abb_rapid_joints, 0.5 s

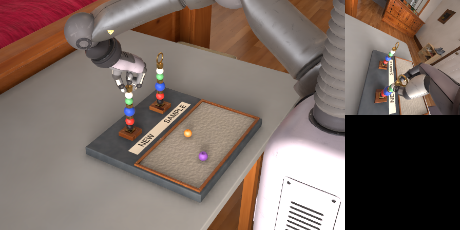R joints 123 17 37 75 114 97 -14, 535 -201 150, 16 -11 -98, -59 -81 -1, 4, tips 13 29 104, 13 52 105, 6 38 53, -8 36 47. Torso joints 625. Base. Camera -45 527 713, 44 -70 -57, -84 -54 1
MoveAbsJ [122.9,17.3,37.3,75.5,113.6,96.8,-14.3], vmax, fine, tool0;
g_MoveTo 3.8;
Set_thumb [12.6,28.8,104.2];
Set_index [12.9,52.4,104.9];
Set_middle [5.8,37.9,53.1];
Set_ring [-8.4,36.1,46.7];
Set_torso [625.3];
Set_base [0.0,0.0,0.0];

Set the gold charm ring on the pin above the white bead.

MoveAbsJ [116.2,13.6,37.6,59.3,124.0,106.0,-3.2], vmax, fine, tool0;
g_MoveTo 0.0;
Set_thumb [14.8,37.1,101.6];
Set_index [13.8,44.5,103.3];
Set_ring [-8.4,36.1,46.6];
